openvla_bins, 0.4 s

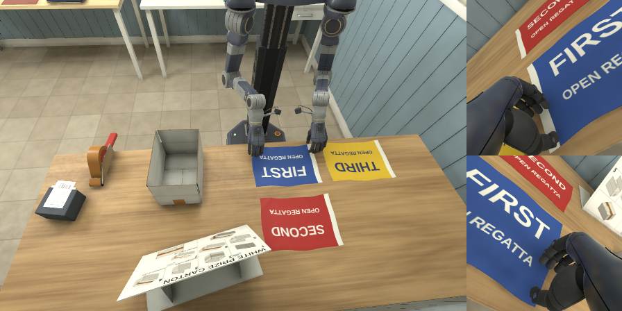R 119 -31 1108, -3 54 84, 8 84 -54, 37, tips 15 21 124, 21 73 125, 4 73 125, -12 74 122, -28 76 109. L 383 -47 1128, -3 54 84, -8 -84 54, 38, tips 15 -20 125, 21 -73 126, 4 -73 126, -13 -74 121, -28 -75 109. Base. Camera 1745, 3 -54 -84

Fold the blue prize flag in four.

128 130 131 128 128 128 100 128 128 128 128 128 128 128 128 128 128 128 128 128 128 128 129 130 131 128 128 128 98 128 128 128 128 128 128 128 128 128 128 128 128 128 128 128 128 128 128
